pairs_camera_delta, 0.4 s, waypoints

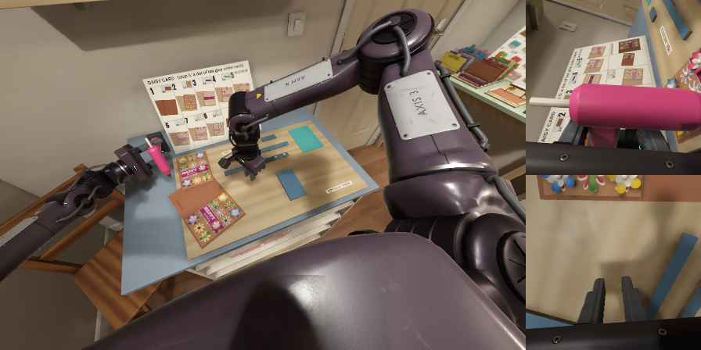R -48 1 654, -1 57 82, -73 -56 38, 19. L -358 -95 620, 59 -59 55, 8 72 69, 48. Base. Head -23 55. Camera 600, 0 -57 -82

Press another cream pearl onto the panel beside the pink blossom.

R: position x=+63 y=-60 z=+49 rotation rx=+0.0 ry=+0.1 rz=-0.1 | L: position x=+0 y=+0 z=+0 grip=-1 | base forward=+0 left=+0 turn_left=+0.0
